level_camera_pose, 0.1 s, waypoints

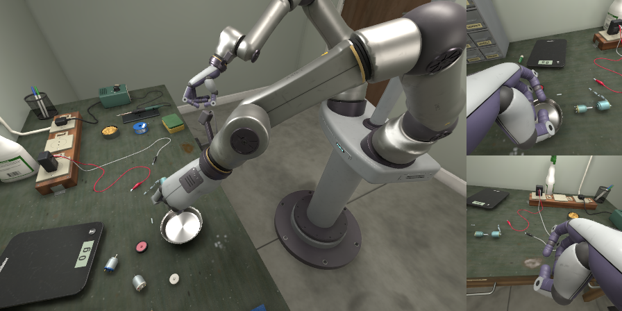R -111 385 650, 5 89 -45, -100 2 -7, 0, tips 18 36 113, 25 67 114, 6 36 98, -11 31 88. L -122 405 299, -19 90 38, 79 -9 61, 0, tips 17 -36 113, 24 -66 114, 6 -36 98, -11 -31 89. Camera 524, 0 68 73, 100 0 0
R472596413505589455400502493000t500500500i500500500m500500500r500500500 L469601325481590538579491561000t500500500i500500500m500500500r500500500

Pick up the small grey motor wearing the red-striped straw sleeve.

R467601412500595469400498494000i501500500 L462605325490597521580495560000t500501500m500500501
